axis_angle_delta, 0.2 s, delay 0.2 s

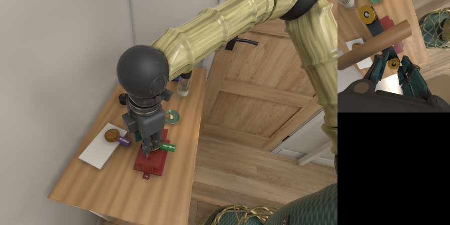R 634 50 217, 1 0 -100, -91 41 0, 34. Camera 489 228 628, 28 -56 -78, -85 -52 7

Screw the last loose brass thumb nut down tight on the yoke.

position: 0.0 0.0 -0.1; rotation: -0.01 0.00 1.00 49.9
